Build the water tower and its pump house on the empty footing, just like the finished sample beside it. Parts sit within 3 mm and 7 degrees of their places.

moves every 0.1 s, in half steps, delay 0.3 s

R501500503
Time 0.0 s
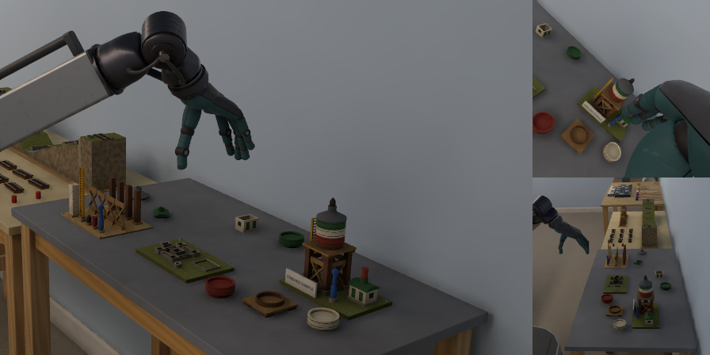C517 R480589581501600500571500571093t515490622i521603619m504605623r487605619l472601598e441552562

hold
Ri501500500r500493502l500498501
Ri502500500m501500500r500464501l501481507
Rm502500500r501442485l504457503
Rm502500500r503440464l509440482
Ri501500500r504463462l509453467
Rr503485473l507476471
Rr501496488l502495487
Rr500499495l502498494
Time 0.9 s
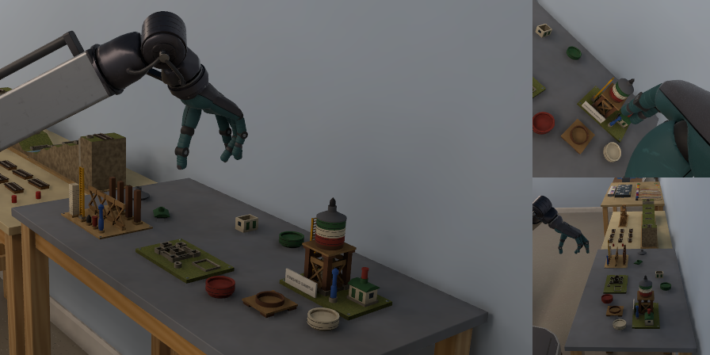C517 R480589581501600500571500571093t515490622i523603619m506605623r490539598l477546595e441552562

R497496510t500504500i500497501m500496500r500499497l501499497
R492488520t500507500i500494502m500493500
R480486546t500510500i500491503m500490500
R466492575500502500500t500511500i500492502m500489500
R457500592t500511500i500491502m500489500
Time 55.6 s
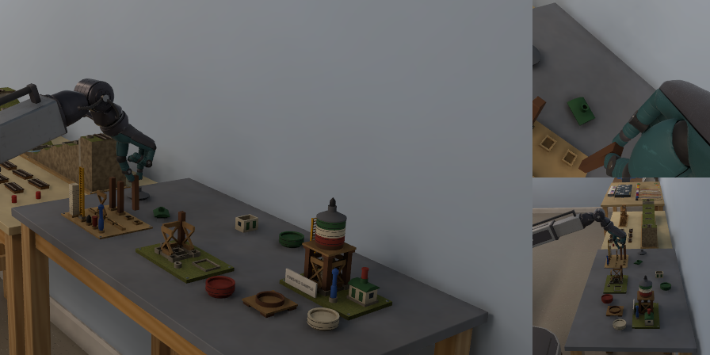C517 R432636702501600500578499563000t515538622i516560622m507532571r492528565l483531557e395594665

R544512401499500502500
R542518407i502486496
R532522426
R520526452
R512518477
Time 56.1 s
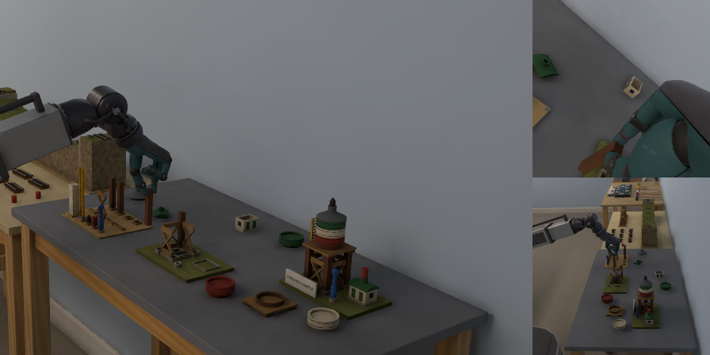C517 R445637673499600500577500563000t515539621i516561622m507533570r492529564l483531557e406595638

hold
hold
hold
hold
hold
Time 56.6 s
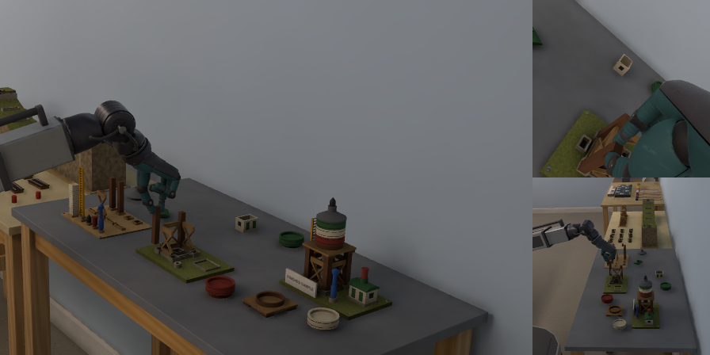C517 R448641664499600500577501563000t515539621i517561622m507533570r492529564l483531557e408598633

hold
R501502503
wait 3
R508502497501504498500
R513504496502508496500
R513506498502506496500
R508506497502504496500
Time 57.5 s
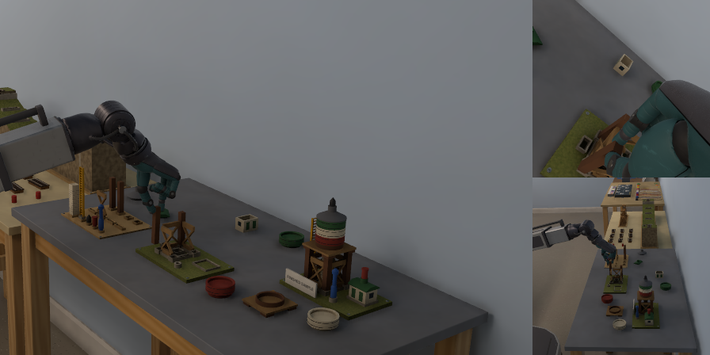C517 R448641664500600500578501563000t515539621i517561622m507533570r492529564l483531557e408598633

R505508498
R502510501
R502512501
R502514501
R502516501
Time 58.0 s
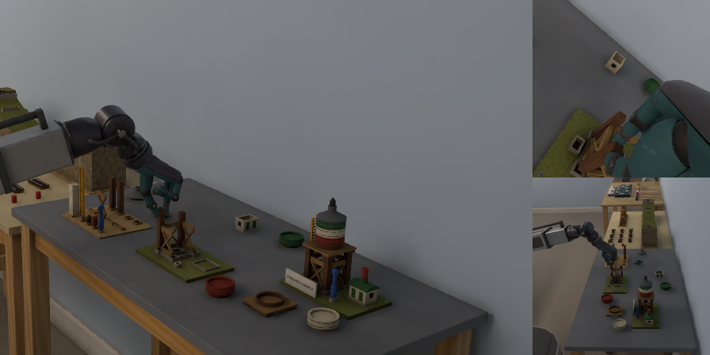C517 R451643663502600501580497560000t515539621i517561622m507533570r492529564l483531557e408601632

R500514500
hold
hold
hold
Rt502510496i501490497r500500499
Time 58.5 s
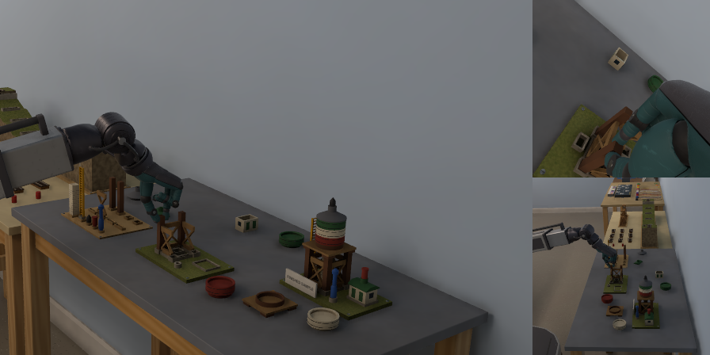C517 R451646663502600501580497560000t515539621i517561622m507533570r492529564l483531557e408603632

Rt501503499i500497499l501500500
R502500501t500499500i500501500r499500500l499500500
Rr499500500l499500500
Rt500499500r500501500l500500501
Rt500499500i500501500r501500500l501500500
Rt500497500i500503501
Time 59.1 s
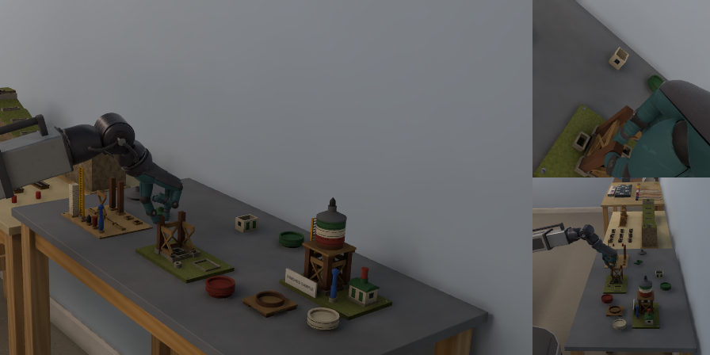C517 R451646663502600501580497560000t515537621i516563622m507533570r491529564l482531556e408603632

Rt500490500i499507501m500500504r500500503l500500502
Rt500490500m500501505r500499505l501499506
Rm500502511r499501509l500501510
Rm500501506l500501506
Ri500499500m500501504l500501503
Rm499502507r500501503l500501502
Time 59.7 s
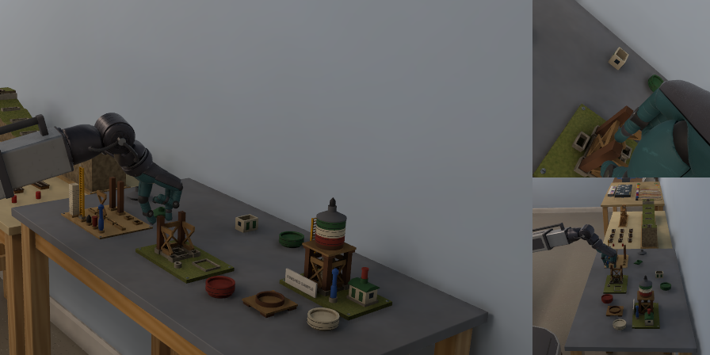C517 R451646663502600501580497560009t515528622i516570623m507534576r492528570l483530562e408603632

Rr500501503l500501502
Rl500501502
Ri499500500m500501502r500501502l500501505
hold
Rl500500503
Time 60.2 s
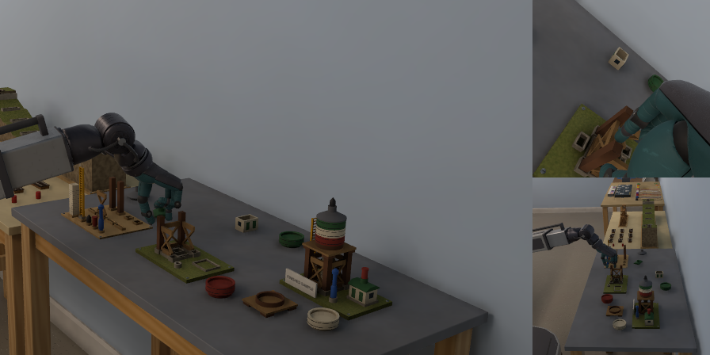C517 R451646663502600501580497560011t515527621i516569623m506536586r491531577l482532567e408603632

hold
R502498501t500498501i500501500
R502484501t500495500i500504500
R498468504502502501500t500496500
R486452513504512502500
R474444525504524500500
R462450534507532499500
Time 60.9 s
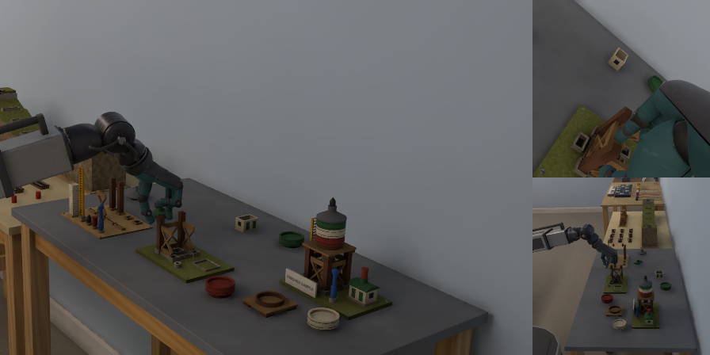C517 R451644663502600501580497559015t515524622i515571623m506536587r492531578l482532570e408600633

R457464539509536500500
R457476539509536500500
R458480541509536500500
R458484541509536500500
R457488539509536500500
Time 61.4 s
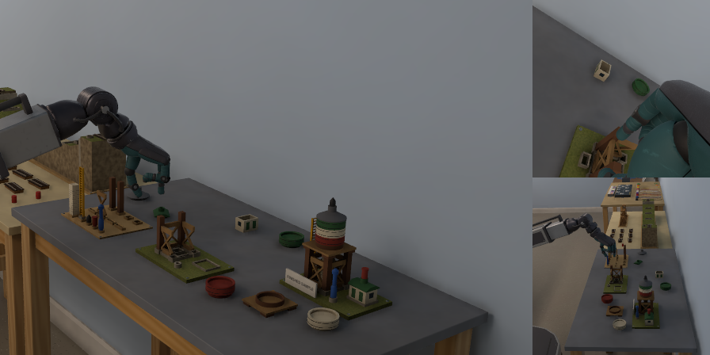C517 R442632671503600507593494537017t515522622i515572623m506537587r492531578l482532570e395592642

R457490539509536500500
R457490539509536500500
R457492539509536500500
R456494540509536500500
R458496541509536500500
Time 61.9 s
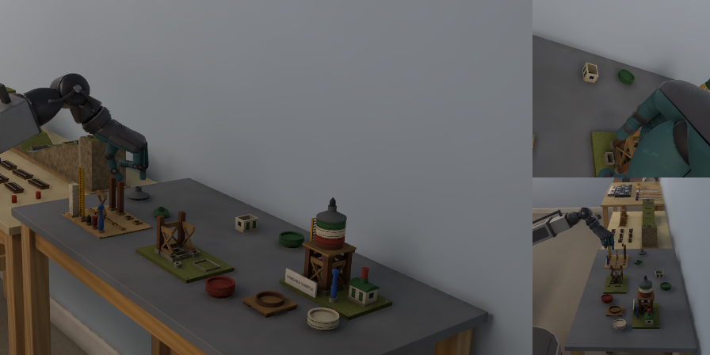C517 R430628682507599514600492504017t515522622i515572623m506537587r492531578l482532570e381591655

R458496541509536500500
R457496539509536500500
R457498539509536500500
R457500539509536500500
R459502540509536500500
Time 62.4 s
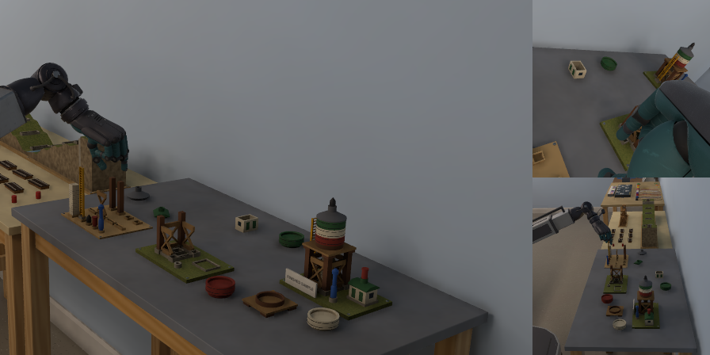C517 R419626693514597519595492471017t515522622i515572623m506537587r492531578l482532570e369590670

R456502540509536500500
R456504540508536502500
R459508540508536502500
R462512539509534500500
R469516529507526499500
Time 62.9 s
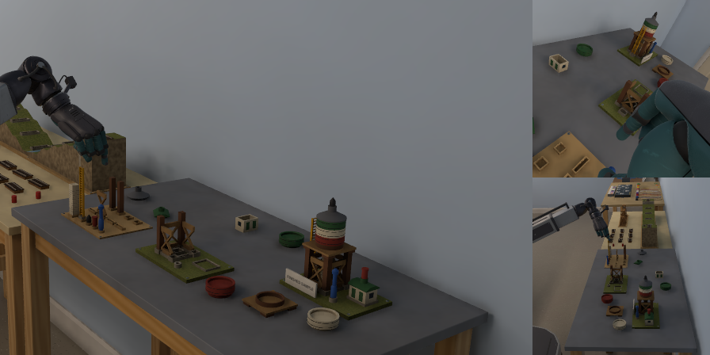C517 R407626703522595522580496440017t515522622i515572623m506537587r492531578l482532570e360590687

R479518518504518502500
R490512511
R500504504502502501500
R503500499
hold
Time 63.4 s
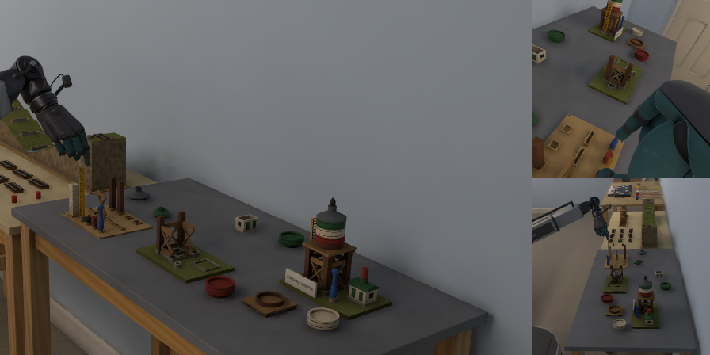C517 R398630711527594522563500422017t515522622i515572623m506537587r492531578l482532570e355592698

hold
hold
hold
R504500497
hold
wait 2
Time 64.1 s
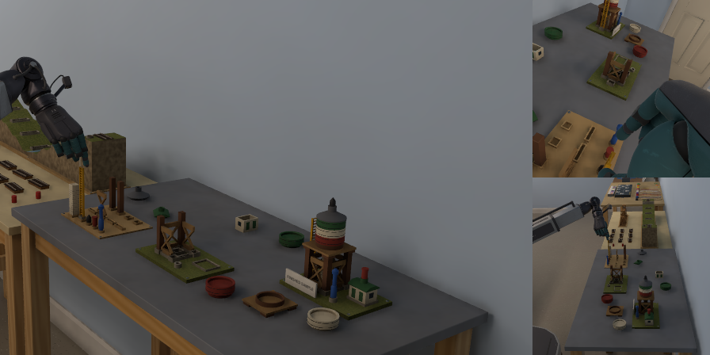C517 R398630712527594522563500422017t515522622i515572623m506537587r492531578l482532570e355592698

R504508502t500503500i500497500
R503516504t500507501i500493500
R502520501t500510500i501490499
R500518500t500511500i501493499
R503516499t500503499r500500499l501500500
R503512499t500499500i499504501
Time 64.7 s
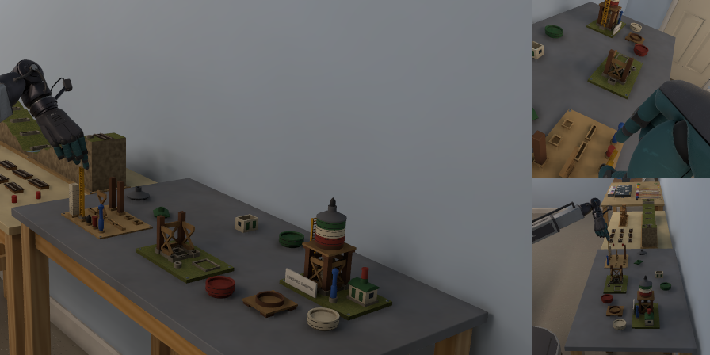C517 R398632712527594522563500422008t515528622i515566623m506537587r492531578l482532570e355594698

Rt500501499i499503500
Rt501508498i501497500m500499498r500499497l500500499
Rt502514496i502489498m500498496r500499496l501499496
Rt501513495i502488497m500498496r500499496
Rt501512496i502487497m500498496r500499496l502499496
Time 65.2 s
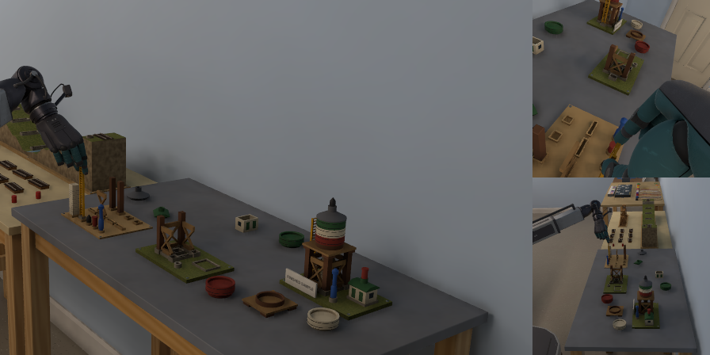C517 R398635712527594522563500422001t515534621i515565622m506536586r492531578l482532570e355596698

Rm501498496r500499496l502500496
Ri501487497m501499496r500499496l501500496
Rm500499496r500499496l501499496
Rm500499496r500499496l500499496
Rm500499496r500499496
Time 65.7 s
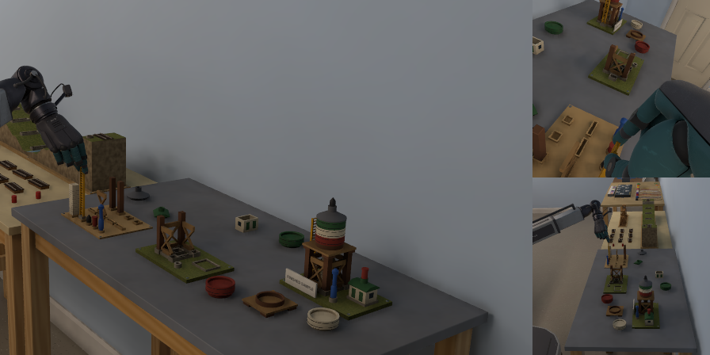C517 R398635712527594522563500422000t515537621i516563622m507533580r492530572l484531563e355596698

R503498499m500499496r500499496
R503486499m500499496r500500496l500501498
R503468499
R510440494500494500500m500500497r500500497
R520420488500486500500
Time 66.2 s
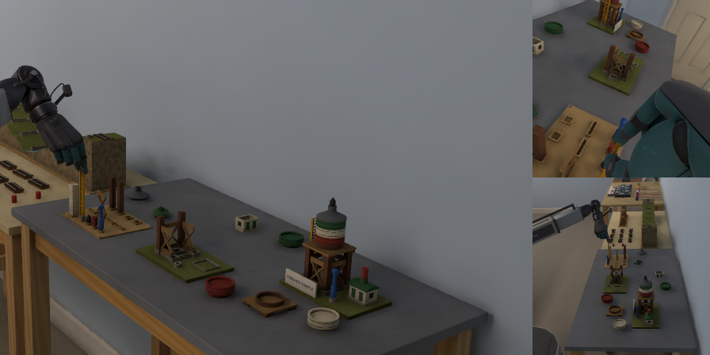C517 R398634712527594522563500422000t515537621i516563622m507532574r492528567l483530558e355595698

R532420478500476500500m500501498r500501497
R543434470500470500500
R547450466500464500500
R549466467500464500500
R550478465500464500500
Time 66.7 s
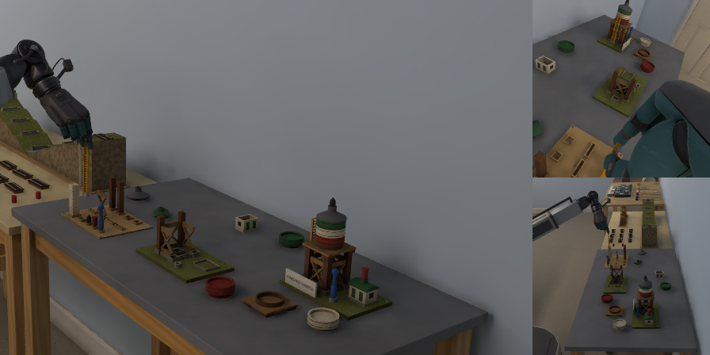C517 R403616708523594526574500433000t515537621i516563622m507532570r492529564l483531556e359580690

R548486464501464498500
R547492466501464498500
R547496466500464500500
R549500467500464500500
R549502467502464501500
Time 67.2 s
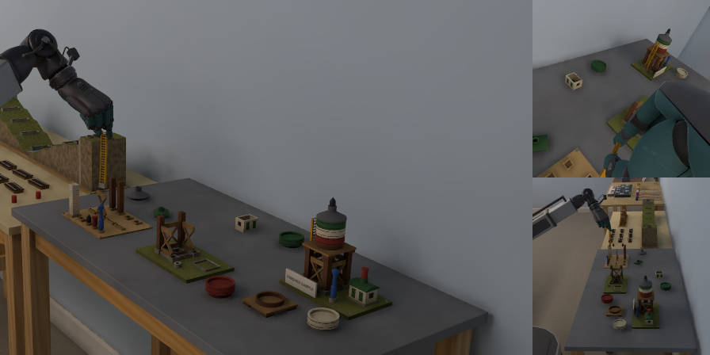C517 R415610699513594532592500462000t515537621i516563622m507533570r492529564l483531556e369576672

R548504469502464501500
R549506467500464500500
R546510468500464500500
R546512468500464500500
R546514468500464500500
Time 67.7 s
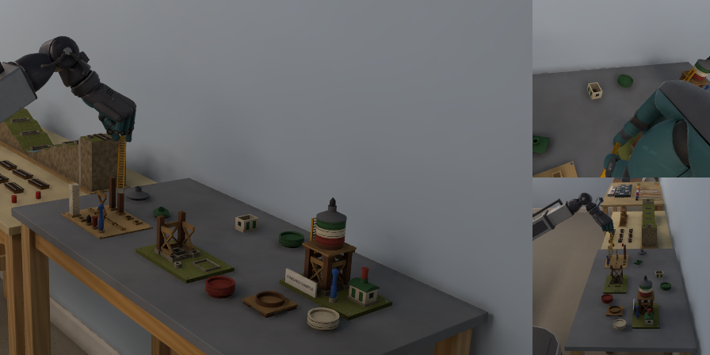C517 R427610690501594534600501494000t515537621i516563622m507533570r492529564l483531556e383576656

R549516467501464498500
R548520469503464499500
R546522468502464501500
R546526468500464500500
R546530468500466500500
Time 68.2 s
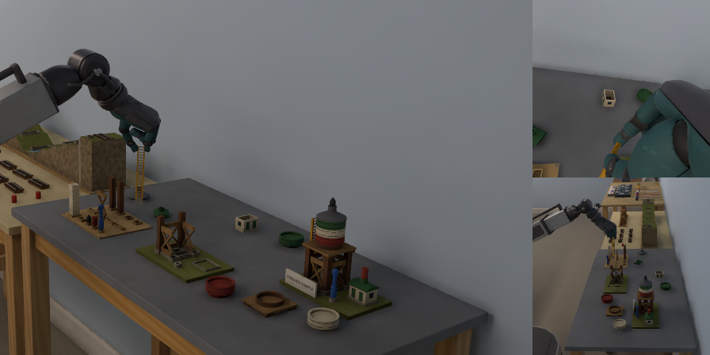C517 R439615682490594533596500528000t515537621i516563622m507533570r492529564l483531556e399580642

R546538468500466500500
R544542471500466500500
R533544479500474500500
R521540486500484500500
R508524493
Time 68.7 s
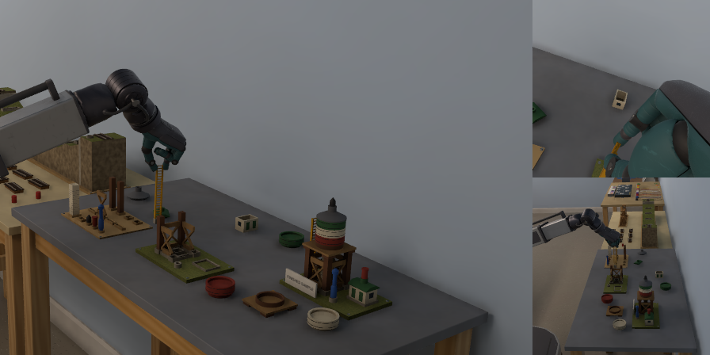C517 R451623673480594528582501557000t515537621i516563622m507533570r492529564l483531556e418587631

R503510499
hold
hold
hold
hold
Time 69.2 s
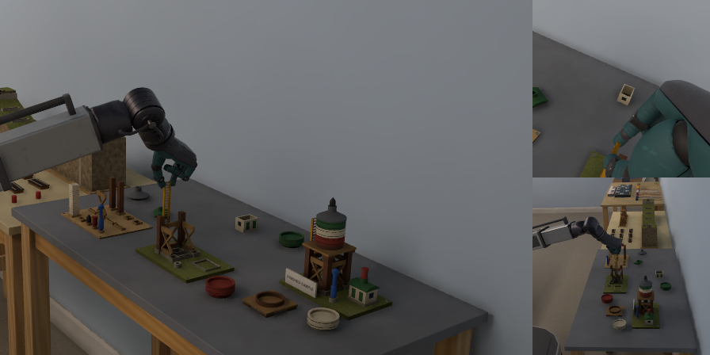C517 R453629671478594526578501563000t515537621i516563622m507533570r492529564l483531556e422591629

hold
R499500502
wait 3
R500504500504502497500
R499508497507504495500
R499512497505504496500
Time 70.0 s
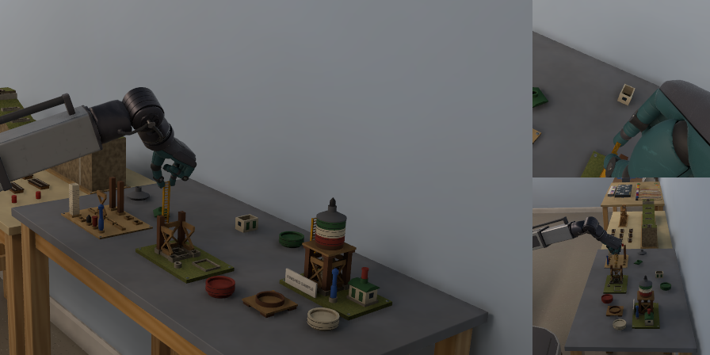C517 R453629671478594526578501562000t515537621i516563622m507533570r492529564l483531556e422591629

R500514500
R501514503
R502514501
R502514501
R502514501
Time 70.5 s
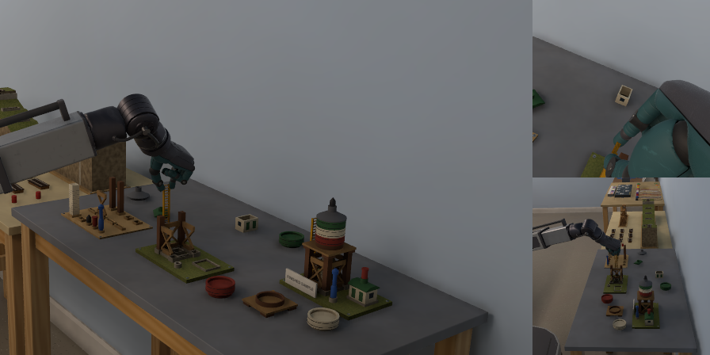C517 R453632671481594530579497561000t515537621i516563622m507533570r492529564l483531556e420595628

hold
hold
hold
Rt501509497i501491498
Rt500503499i500497499r500500499
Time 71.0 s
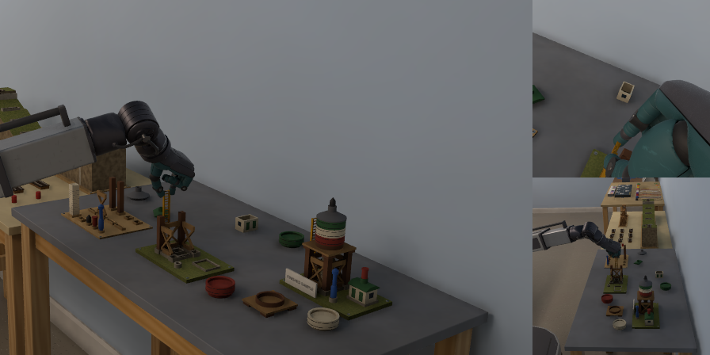C517 R453634671481594529579497561000t515537621i516563622m507533570r492529564l483531556e420597628

Rt500499500i500501500r500500499
Rr499500500
Rt500499500r499500500
Rt500499500i500501500r500500499
Rt500497500i499503500r500500499
Rt500491500i499507500m500500504r500500503l500500504
Rt500490501m500501505r499501506l500500505
Ri500503501m500502511l500501509
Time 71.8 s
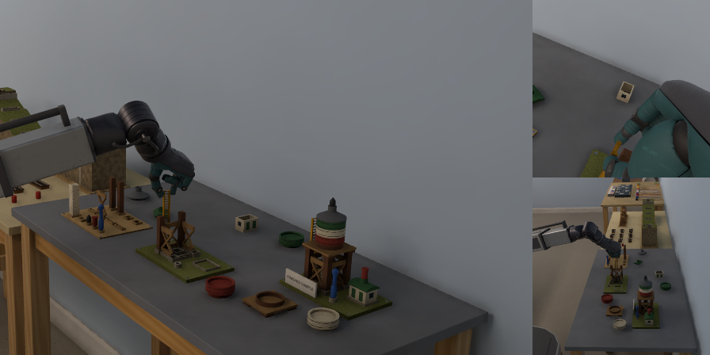C517 R453634671481594529579497561000t515534621i515566622m507533570r492529564l483531557e420597628

Rm500501506r499502509l500500505
hold
Rt500499500m499501503l500500505
Rr500500503l500501506
Rm500501503r500500502l500502505
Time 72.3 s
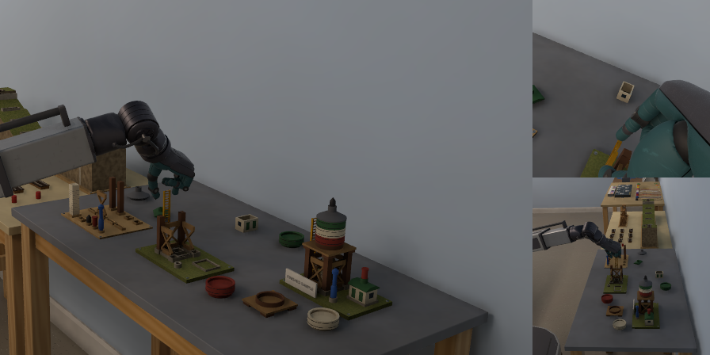C517 R453634671481594529579497561013t515525622i515571623m507534580r491531575l482531564e420597628

Rm500501503l500501502
Rm500501503l500501501
R500498500m500501503
R500484500m500501503
R502468501l500500501
R502456501
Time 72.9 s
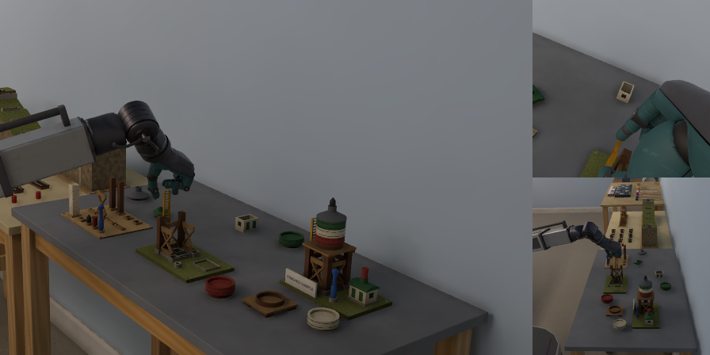C517 R453634671481594529579497561014t515524622i515571623m506536585r491531578l482532570e420597628

R500454500
R500468500
R502488501
hold
hold
